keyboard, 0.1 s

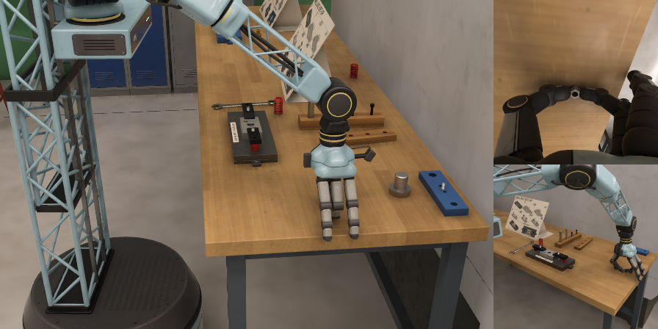R 190 770 1222, 1 100 -7, 13 -8 -99, 13, tips 0 -21 158, 30 99 174, 0 15 159, -30 100 174. Base. Camera 775, 0 47 89, 100 1 0

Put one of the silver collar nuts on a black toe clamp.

> a2 r9 w4 q1 x13 ring 0 -1 0
